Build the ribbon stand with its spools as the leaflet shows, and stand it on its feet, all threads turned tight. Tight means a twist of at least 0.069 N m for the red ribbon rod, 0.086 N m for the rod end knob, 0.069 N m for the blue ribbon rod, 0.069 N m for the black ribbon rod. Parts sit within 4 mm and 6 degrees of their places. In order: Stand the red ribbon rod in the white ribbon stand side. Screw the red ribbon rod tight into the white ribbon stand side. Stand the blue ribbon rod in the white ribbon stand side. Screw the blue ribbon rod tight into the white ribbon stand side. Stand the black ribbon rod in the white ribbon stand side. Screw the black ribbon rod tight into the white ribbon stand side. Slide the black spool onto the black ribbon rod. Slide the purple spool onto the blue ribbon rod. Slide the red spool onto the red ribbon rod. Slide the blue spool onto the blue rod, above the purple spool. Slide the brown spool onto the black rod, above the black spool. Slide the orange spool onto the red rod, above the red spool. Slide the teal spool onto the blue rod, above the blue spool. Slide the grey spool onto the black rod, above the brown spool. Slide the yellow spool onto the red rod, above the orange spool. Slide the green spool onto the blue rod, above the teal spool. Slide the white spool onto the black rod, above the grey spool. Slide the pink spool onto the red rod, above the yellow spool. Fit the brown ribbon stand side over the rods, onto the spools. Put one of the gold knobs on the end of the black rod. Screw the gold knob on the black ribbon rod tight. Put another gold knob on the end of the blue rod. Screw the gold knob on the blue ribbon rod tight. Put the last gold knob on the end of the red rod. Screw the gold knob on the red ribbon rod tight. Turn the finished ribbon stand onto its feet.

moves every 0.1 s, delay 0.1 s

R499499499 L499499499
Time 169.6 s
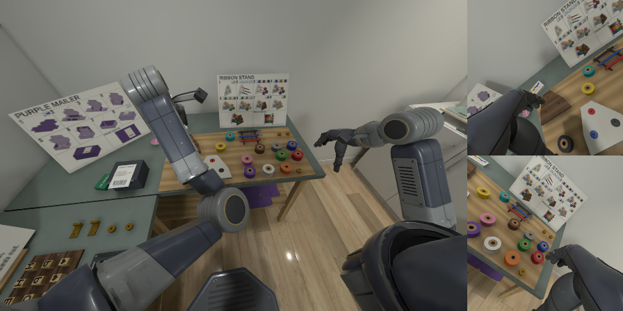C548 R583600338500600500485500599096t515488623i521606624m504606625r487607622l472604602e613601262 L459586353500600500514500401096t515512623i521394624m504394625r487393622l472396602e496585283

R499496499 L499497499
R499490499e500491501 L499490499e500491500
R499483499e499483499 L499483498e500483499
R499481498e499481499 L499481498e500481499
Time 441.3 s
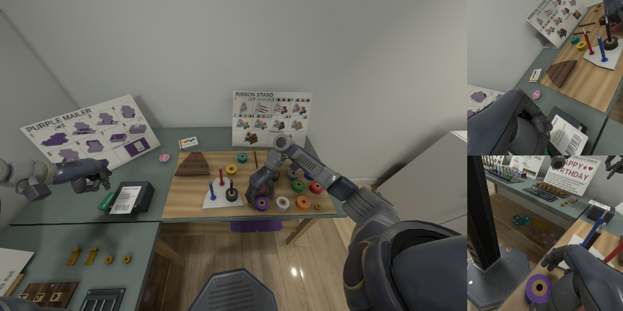C548 R531647320513591461405500468062t514508624i524585625m507586626r490540566l479539559e594603291 L401608313501600500455501411000t521456580i518452624m506456575r490460566l477462559e387604231

R500513499
hold
hold
hold
R501499500500501500500t501505500i500495500m500495500
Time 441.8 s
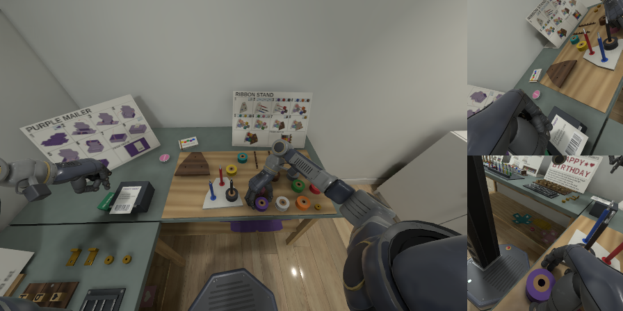C548 R531652320513591461405500468062t514508624i524585625m507586626r490540566l479539559e593605290 L401608313500600500455501411000t521456580i518452624m506456575r490460566l477462559e387604231

hold
Ri500495500m500495500
Rt500504500i500495500m500494500
Rt500504500i500495500m500494500
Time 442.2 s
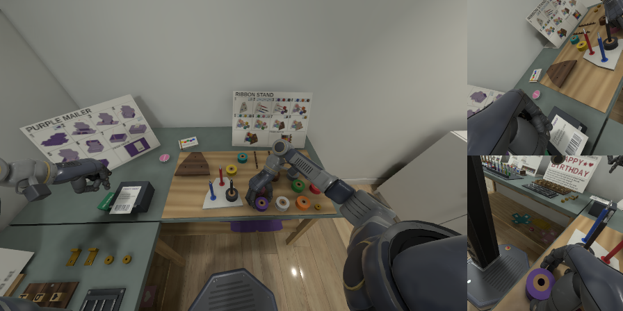C548 R531651321513591461405500469053t515512624i524580626m507580626r490540566l479539559e593605290 L401608313501600500455501411000t521456580i518452624m506456575r490460566l477462559e387604231

R500497499t500499500i500495500m500494500e502496502
R500487499t500502500i500499500m500499500e504493504
R500473499t500508500i499498500m500498499r500500499l500500499e504491505
R500457499500499500500t501514498i499497499m500497498r500500497l500500497e505486508
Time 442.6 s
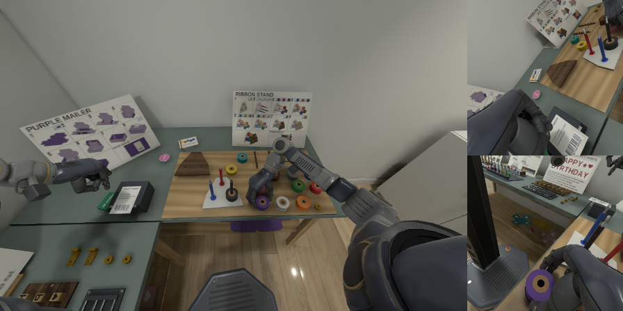C548 R531647321513591461405500469050t515512625i524577626m507576626r490540566l479539559e594604291 L401608313501600500455500411000t521456580i518452624m506456575r490460566l477462559e387604231

R498446499i499495499m500495498e504480513
R489444500500497500500t501513498i500493499m499493498r500500497e502469521
R478446502500496500500r500500497l501501498e493463529
R465455504499493500500l501501498e477469534
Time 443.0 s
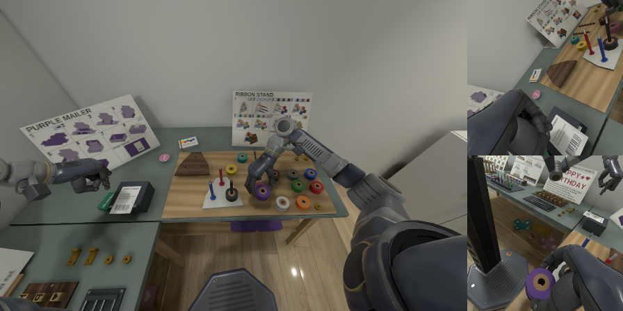C548 R527625321514592462406501466048t515515624i524577625m506577625r490540563l479539556e596594297 L401608313500600500455500411000t521456580i518452624m506456575r490460566l477462559e387604231

R454465506499491500500i499493499r500500497l501501498e462475536
R446474507500490501500r500500497l500500498e452478534
R443481507500489501500e443480530
R442485507500489500500r500501497l500500498e437479525
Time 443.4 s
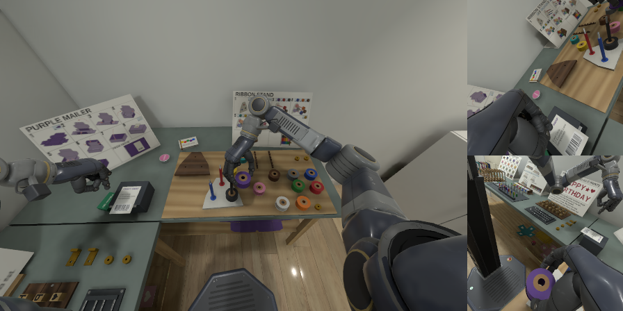C548 R507610324519591464412500453047t515514624i524577625m506577625r490540559l479540553e582582312 L401608313500600500455500411000t521456580i518452624m506456575r490460566l477462559e387604231

R443487507500489500500e434478518
R451495505501491501500
R462504504501493501500r500501499l500501499
R480513503
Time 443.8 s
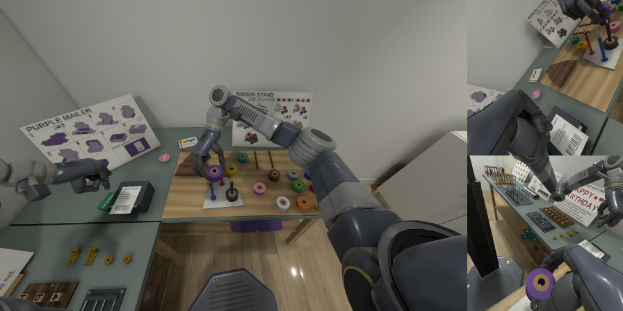C548 R483607328524591467420500440047t515514624i524577625m506577625r490541557l479540552e555574320 L401608313501600500455501411000t521456580i518452624m506456575r490460566l477462559e388604231

R495518501500498500500
R502513500t500512499m501494499r499501499l500501499
R502505499501500501500
hold
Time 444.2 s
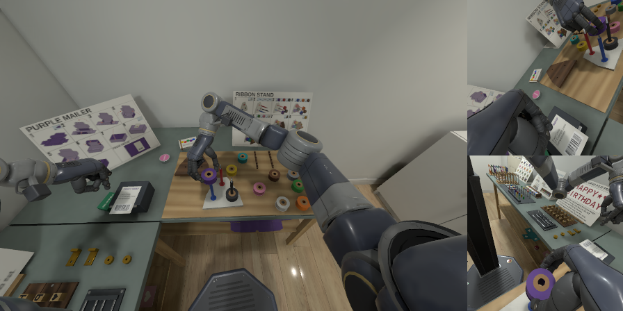C548 R480612328525591468422500438048t515514624i524577625m506577625r490542556l478542551e547575319 L401608313500600500455500411000t521456580i518452624m506456575r490460566l477462559e387604231

hold
hold
hold
R502499499
R503499499
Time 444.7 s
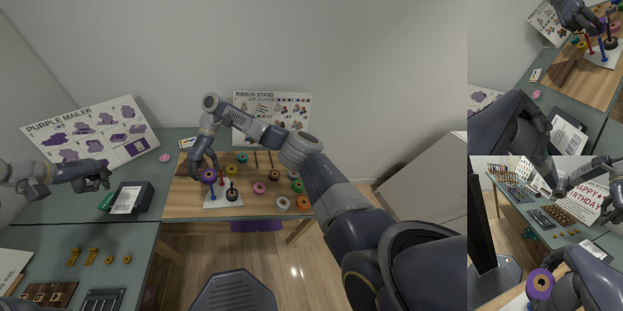C548 R480613328525592468422500438048t514514624i524577625m507577625r490542556l478542551e547575319 L401608313501600500455501411000t521456580i518452624m506456575r490460566l477462559e387604231

hold
hold
R501499499
Rt502513499m499494499r500501500
R501503499
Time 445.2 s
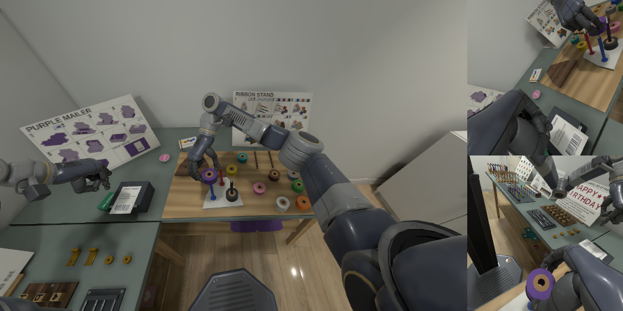C548 R480612328525592468421500438048t514514624i524577625m507577625r490542556l478542551e548575319 L401608313501600500455501411000t521456580i518452624m506456575r490460566l477462559e387604231

R501510498
R501515498
R501515499
R501512499
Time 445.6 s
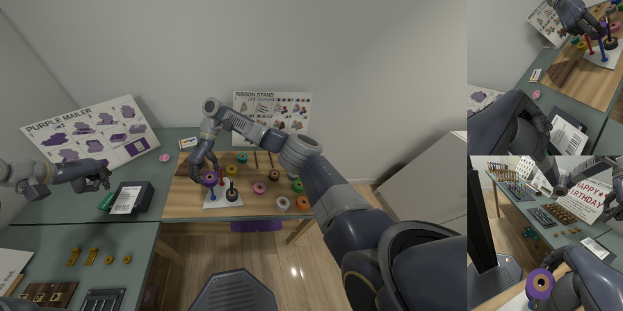C548 R480617328525592468422500438048t515514625i524577625m506577625r490543556l478542550e548577319 L401608313501600500455501411000t521456580i518452624m506456575r490460566l477462559e387604231

R502510499
R502507499e500500500
hold
hold
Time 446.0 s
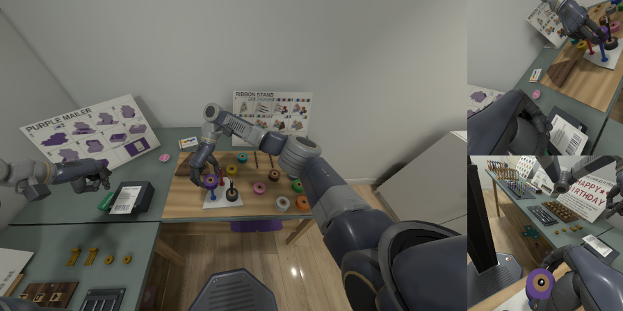C548 R480621328525592468422500438048t515514625i524577625m506577625r490543556l478542550e548579319 L401608313501600500455501411000t521456580i518452624m506456575r490460566l477462559e387604231

hold
R501511499
R501525499
R501535499
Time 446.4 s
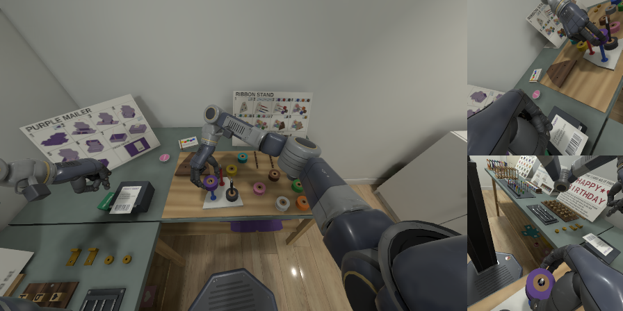C548 R480623328525592468421500438048t515514625i524577625m506577625r490543556l478542550e548580319 L401608313501600500455501411000t521456580i518452624m506456575r490460566l477462559e387604231

R501539499
R501539499e493513494
R502535499e492510495
R502525499e493508496
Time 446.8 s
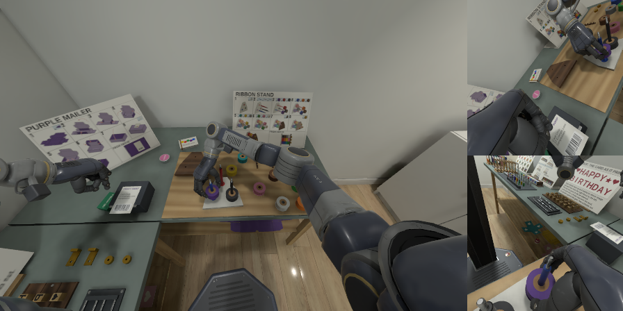C548 R480640328525591468421500438048t515514625i524577625m506577625r490543556l478542550e545586316 L401608313501600500455501411000t521456580i518452624m506456575r490460566l477462559e387604231

R501516499e495505497
R501507499
hold
hold
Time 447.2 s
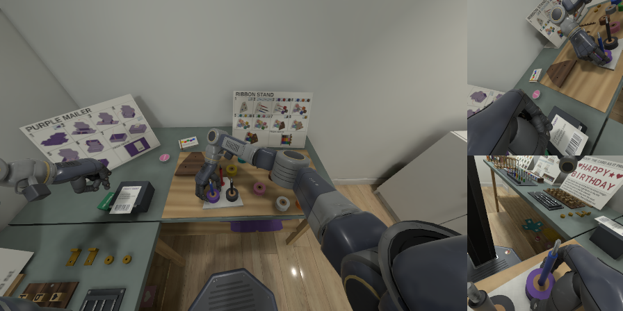C548 R480648328525592468422500438048t515514625i524577625m506577625r490543556l478542550e543589315 L401608313501600500455501411000t521456580i518452624m506456575r490460566l477462559e387604231

Rt500509499i499495500m500495499
R501499499500501500500t500503500i500498500m500498500
Rt500499500i500501500m500501500
R501498499t500498500i500502500m500502500
R501487499t500497500i500503500m500504500
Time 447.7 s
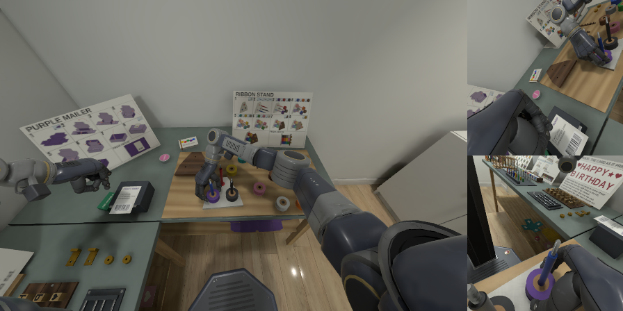C548 R480648328525591468421500439050t515513625i524578626m506578626r490543556l478542550e543589315 L401608313501600500455501411000t521456580i518452624m506456575r490460566l477462559e387604231

R501473499t500496500i500504500m500504500
R502457499t500495500i500506500m500507500r500499502l500498504
R503446499t500497500m500505500r500498506l500499503e509478508
R506441499500501500500r500499504l501498506e510475509
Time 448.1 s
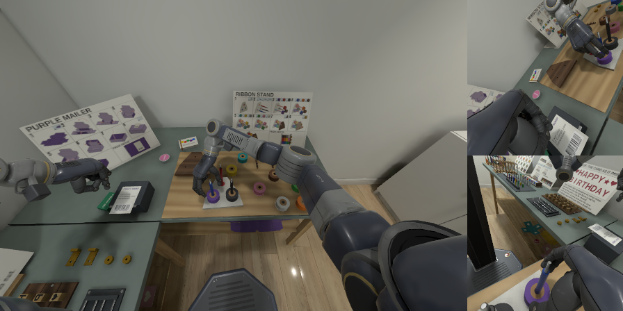C548 R480634328525592468421500439060t515508625i524584626m506584626r490542557l478541552e546586316 L401608313501600500455501411000t521456580i518452624m506456575r490460566l477462559e387604231

R512443500500503500500r500499503l501499503e516478507
R526451502499508500500r500500502l500500502e532485503
R541462504499514500500l500500502
R554482505499517500500r500500502
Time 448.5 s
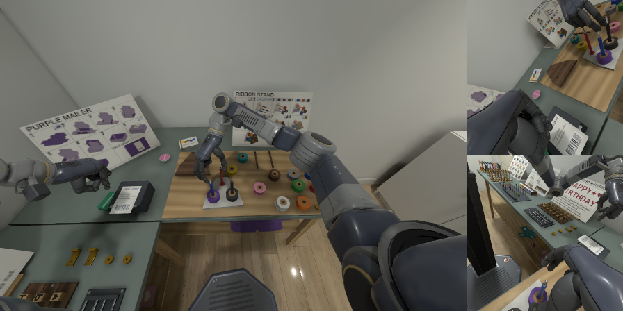C548 R488611329522592466416500446063t515508625i524585626m506585626r490541562l478540556e556577319 L401608313501600500455501411000t521456580i518452624m506456575r490460566l477462559e388604231

R560500505499519500500r500500502e562513482
R560511505500520500500r500500502l501500502e560516475
R558517505500520500500r500500502e553518470
R558519505499519500500e547518466
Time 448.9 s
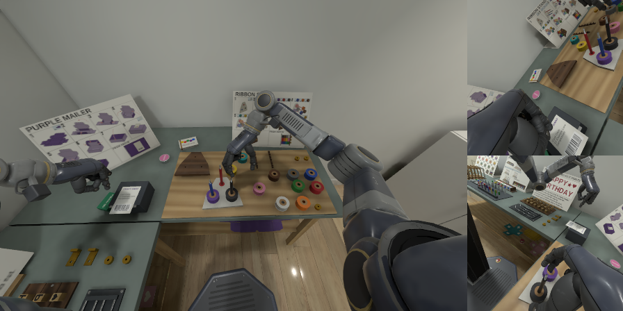C548 R510610331512592462405500469063t515508625i524585626m506585626r490541564l478539558e582581311 L401608313501600500455501411000t521456580i518452624m506456575r490460566l477462559e387604231

R558519505499519500500e541516464
R558519505500519500500r500499501e536514462
R558519505500519500500e530513462
R558519505500519499500e525511463
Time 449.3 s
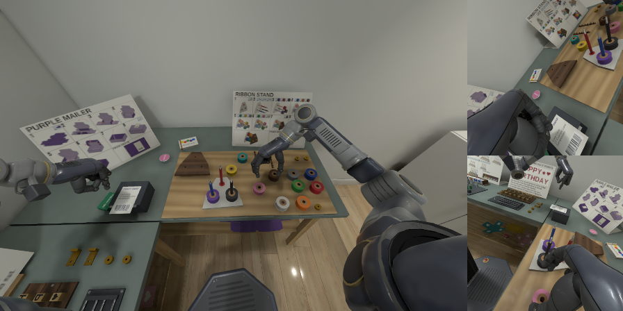C548 R538620334498591460400499503063t515508625i524585626m506585626r490540566l479539559e602589295 L401608313501600500455501411000t521456580i518452624m506456575r490460566l477462559e387604231

R558519505500519499500e521509465
R558518505500519500500e517507467
R557518505500519500500e513506470
R558519505500519499500e510505474
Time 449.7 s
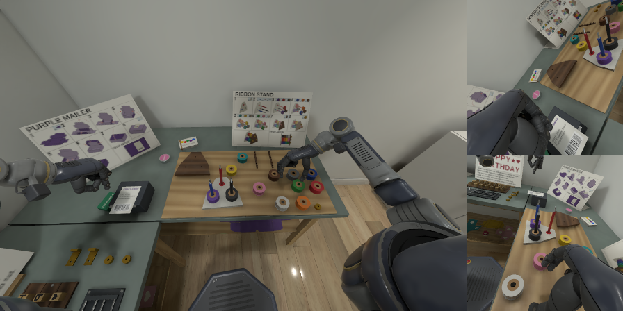C548 R560627336488591461404499529063t515508625i524585626m506585626r490540566l479539559e611593278 L401608313501600500455501411000t521456580i518452624m506456575r490460566l477462559e387604231

R557519504500519499500e507504478
R555518504500518499500e505502482
R551516504500517500500e504501487
R539513503500513500500e503500492
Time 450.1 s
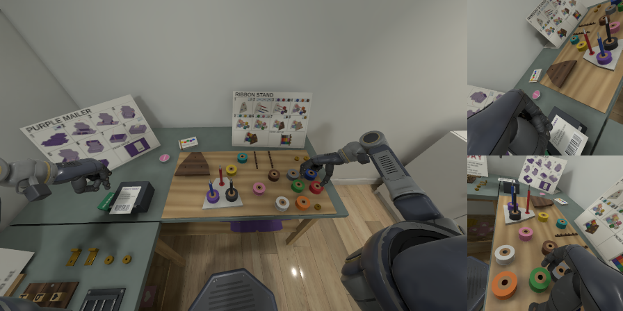C548 R587637339476591467418500558063t515508625i524585626m506585626r490540566l479539559e615595268 L401608313500600500455501411000t521456580i518452624m506456575r490460566l477462559e387604231

R526508501500509499500
R513503500
hold
hold
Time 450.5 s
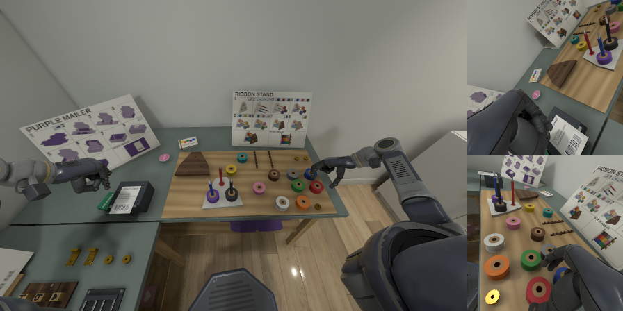C548 R597640340472591469426500567063t515508625i524585626m506585626r490540566l479539559e616595266 L401608313500600500455500411000t521456580i518452624m506456575r490460566l477462559e387604231

hold
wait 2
R499499499
R498499499
hold
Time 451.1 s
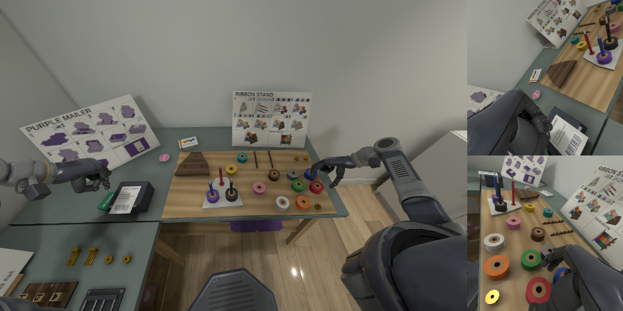C548 R597640340473591469425500566063t515508625i524585626m506585626r490540566l479539559e616595266 L401608313500600500455500411000t521456580i518452624m506456575r490460566l477462559e387604231

hold
hold
R499512500
R499523500
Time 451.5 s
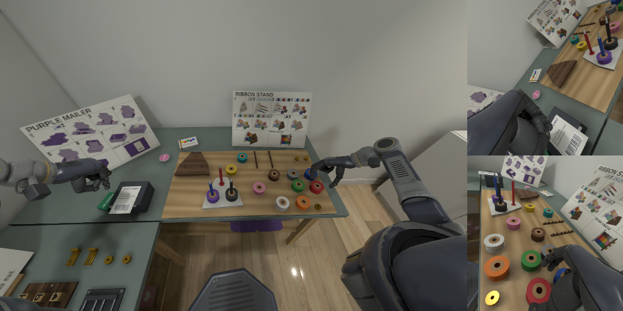C548 R597640340473591469425500567063t515508625i524585626m506585626r490540566l479539559e616595266 L401608313500600500455500411000t521456580i518452624m506456575r490460566l477462559e387604231

R499526500
R499522500
R499513499
hold
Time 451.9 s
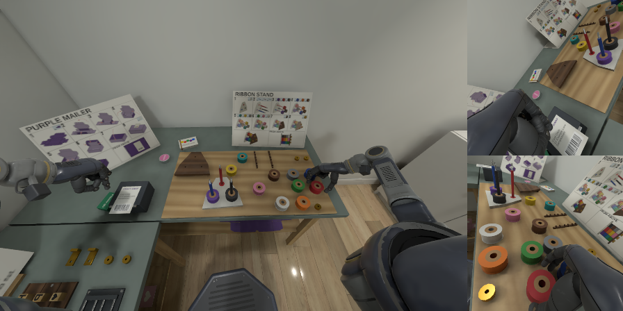C548 R596651340473591469425500566063t515508625i524585626m506585626r490540566l479539559e613599267 L401608313500600500455500411000t521456580i518452624m506456575r490460566l477462559e387604231

hold
hold
R500499499501501500500t500503500i500496500m500496500
Rt500504500m500495500
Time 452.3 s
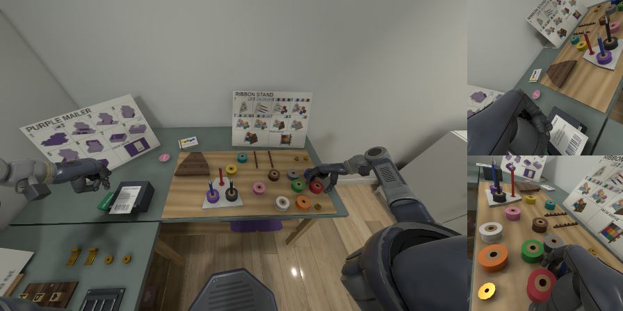C548 R596651340473591469425500566063t515508625i524585626m506585626r490540566l479539559e613600267 L401608313500600500455500411000t521456580i518452624m506456575r490460566l477462559e387604231

R500499499500500500500i500496500m500495500
Rt500504500i500495500m500494500
Rt500504500i500495500m500494500
Rt500504500i500495500m500494500
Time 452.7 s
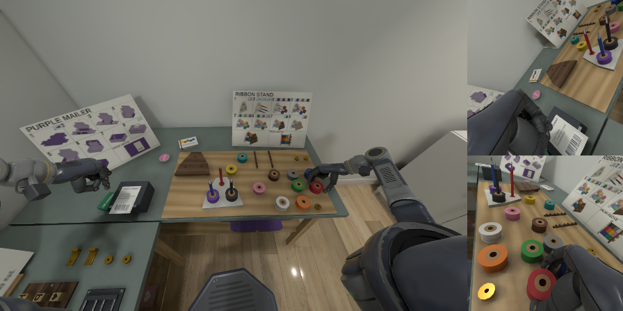C548 R596651340473591470426500567054t515512625i524580626m506580626r490540566l479539559e613600267 L401608313500600500455500411000t521456580i518452624m506456575r490460566l477462559e387604231

Rt500499500i500495500m500499500
R500497499i500498500
R499486499t500505500m500497499
R494474499t501511499i500498499m500495498r500500497l500500498e507490498
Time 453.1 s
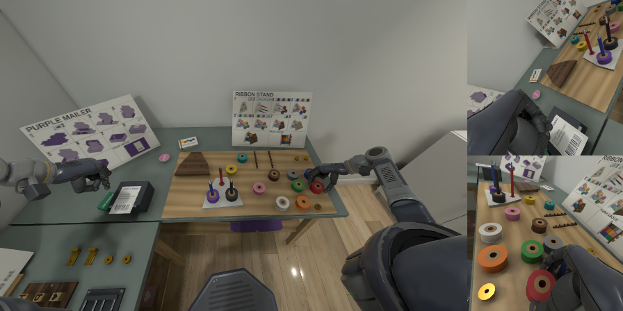C548 R596650340473591470426500567050t515511625i524576626m506577626r490540566l479539559e613600267 L401608313500600500455500411000t521456580i518452624m506456575r490460566l477462559e387604231

R476469500t501514498i499496499m500493498
R457470501i499495499r500500497l501500497
R445474501i499494499m500492498r500500497
R441479502t500512499l501501498e496503505
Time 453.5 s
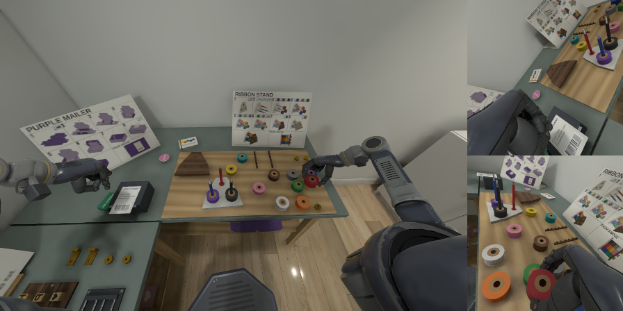C548 R583638341473592470426500567047t516514624i523576625m506576625r490540563l479540557e614598265 L401608313500600500455500411000t521456580i518452624m506456575r490460566l477462559e387604231

R440481502r500500497l500500498e496501510
R440481502e495500515
R439481502m500493499r500501497l500500498e493500519
R440481502e492497523 L500499499
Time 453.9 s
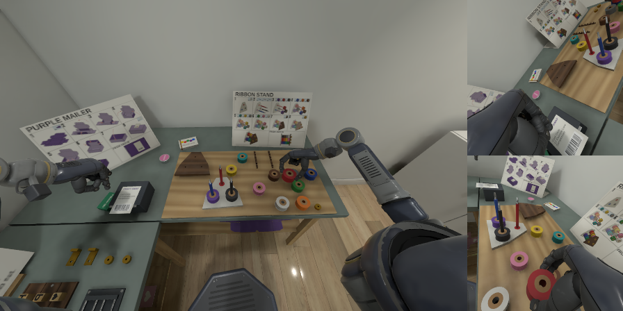C548 R556629342473591470426500567047t515513624i523575625m506576625r490540560l479540555e613599269 L401608313500600500455500411000t521456580i518452624m506456575r490460566l477462559e387604231

R440482502r500501497l500501498e490495527
R440481501e488493530
R440481501e484491534
R441481502r500501499l500501499e481489536
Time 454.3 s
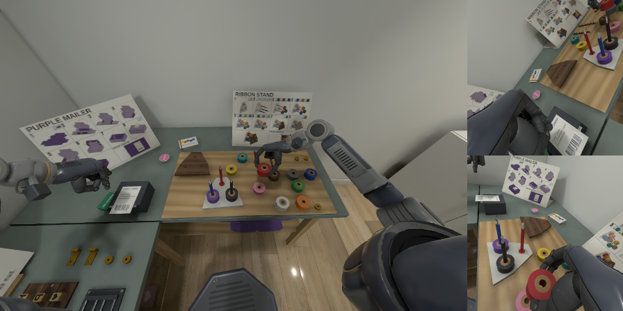C548 R533622343473591470426500567047t515513624i523575625m506576626r490541557l478541552e608596280 L401608313500600500455500411000t521456580i518452624m506456575r490460566l477462559e387604231

R441481502e477487537
R441481502e472485538
R442481502r499502499e469484536
R447484502e468485532
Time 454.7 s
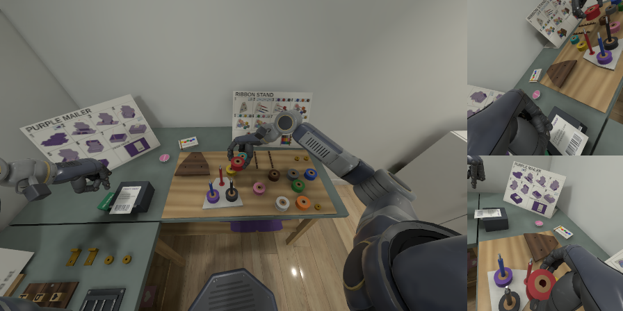C548 R503613345473591469425501567047t515513624i523575625m506576626r490542556l478542551e599590297 L401608313500600500455500411000t521456580i518452624m506456575r490460566l477462559e387604231

R463495501e476493520
R481506500e487501508
R494506499
R500502499
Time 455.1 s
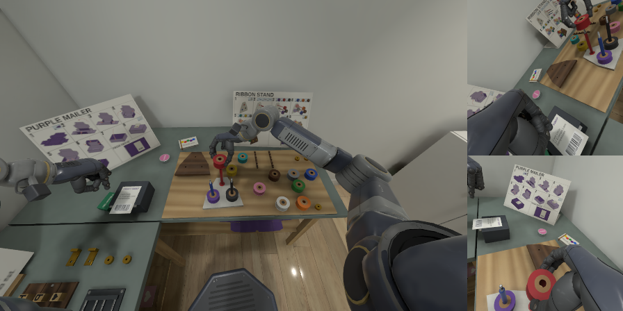C548 R489612346473591469426501567047t515513624i523575625m506576626r490543556l478542551e589586306 L401608313501600500455501411000t521456580i518452624m506456575r490460566l477462559e387604231

hold
hold
hold
Rt499513498l500500499
hold
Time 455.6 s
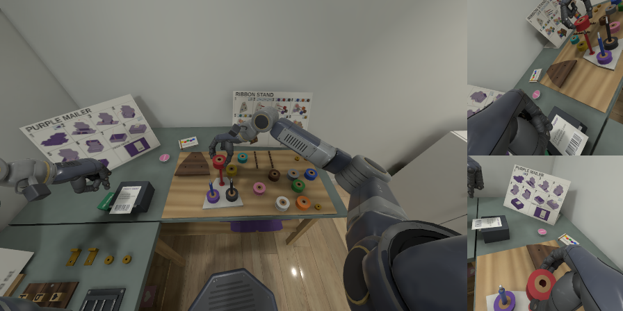C548 R489612346473591470426500567047t515513624i523575625m506576626r490543556l478542551e588587306 L401608313501600500455501411000t521456580i518452624m506456575r490460566l477462559e387604231

R502500499
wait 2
R501499499
hold
R501502499501500499500
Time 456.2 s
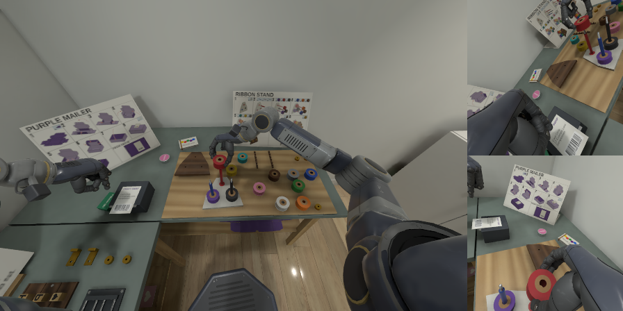C548 R489613346473591470426500567047t514513624i523575625m506576626r489543556l478542551e588587306 L401608313501600500455501411000t521456580i518452624m506456575r490460566l477462559e387604231

R501508499503500498500
R500513499503500498500
R500515499
R500514499501500500500
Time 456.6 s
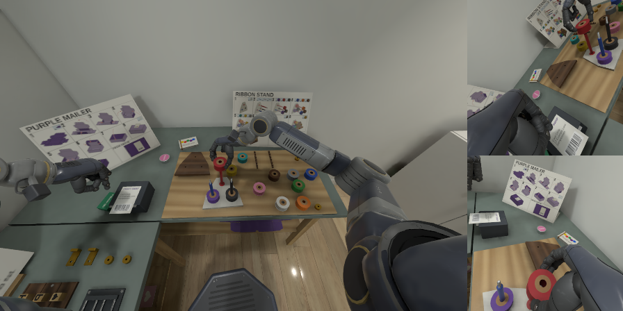C548 R489616346475593472426500567047t514513624i523575625m506576626r489543556l478542551e588588306 L401608313501600500455501411000t521456580i518452624m506456575r490460566l477462559e387604231

R501512499
R501507499
R501502500
R501500499
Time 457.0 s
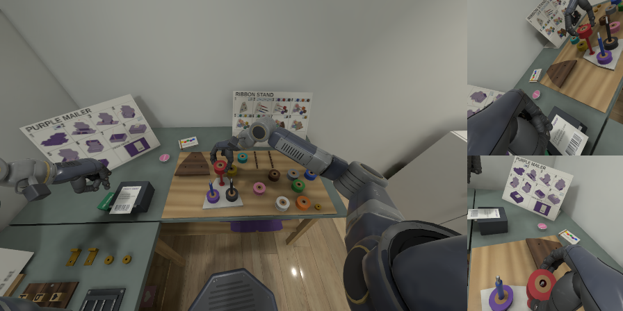C548 R489621346475593473426499567047t514513624i523575625m506576626r489543556l478542551e588591304 L401608313501600500455501411000t521456580i518452624m506456575r490460566l477462559e387604231

hold
hold
R501512499
R501525499t501512499i500495500m500492498e499510495
R501534499e498514493
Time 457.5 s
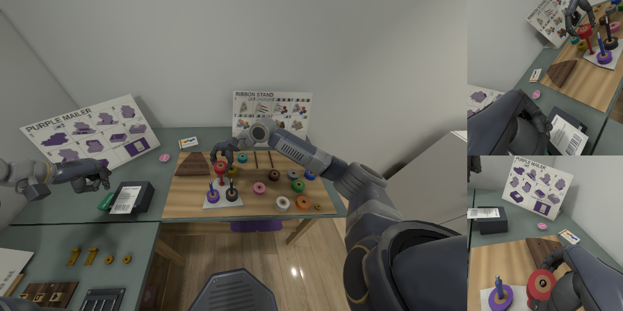C548 R489624346475593473426499567047t514513624i523575625m506576626r489543556l478542551e588592304 L401608313501600500455501411000t521456580i518452624m506456575r490460566l477462559e387604231

R501539500e497517491
R501539499
R501535499
R501526499
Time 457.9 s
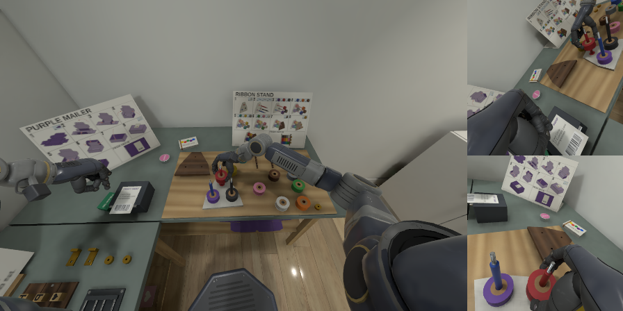C548 R489640346475593473426500567047t515513624i524575626m506576626r489543556l478542551e587599300 L401608313501600500455501411000t521456580i518452624m506456575r490460566l477462559e387604231

R501516499
R501507499
hold
hold
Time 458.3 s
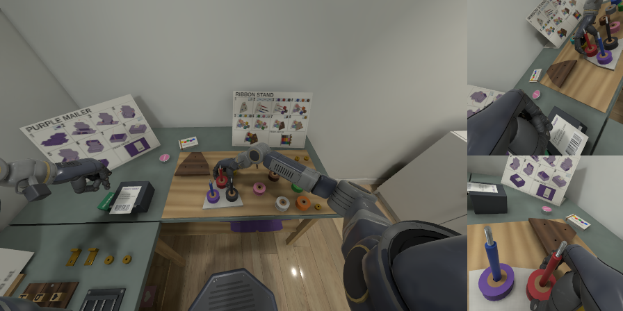C548 R489648346475593473426499567047t515513624i524575626m506576626r489543556l478542551e586604298 L401608313501600500455501411000t521456580i518452624m506456575r490460566l477462559e387604231

hold
R501499500500501500500t500506500i500498500m500496499
Rt501500500i500499500m500499500
Rt500499500i500502500m500502500
R501497499t500498500i500503500m500503500
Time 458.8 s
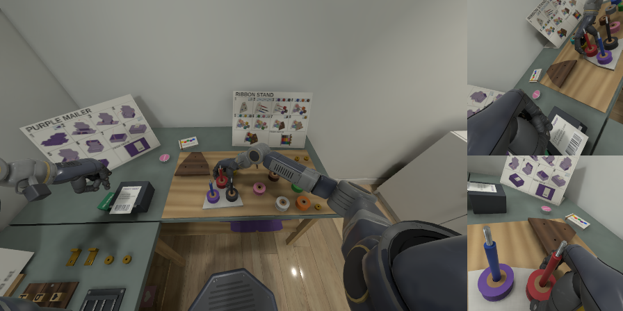C548 R489648346475593473426500568048t515512624i524576626m506576626r489543556l478542551e586604298 L401608313501600500455501411000t521456580i518452624m506456575r490460566l477462559e387604231

R503487499t500497500i500504500m500504500
R508478500t500494500i500509500m500508500r500499502l500499501e507489504
R527481502t500496500i500507500r501496504l501498505e518491495
R546490504500501500500t500499500r500499505l501499504e526498482
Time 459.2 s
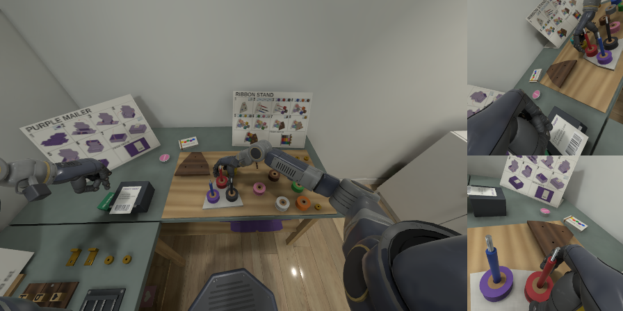C548 R491643346475593473426499568057t515509624i524581626m506581626r490543556l478541551e588601298 L401608313501600500455501411000t521456580i518452624m506456575r490460566l477462559e387604231

R556495506499503501500r500499503l501498504e528501475
R559498506499503501500r500501505l501499504e525501474
R560499506499502500500l501499504e522501475
R559500506499502500500l500501503e519500477
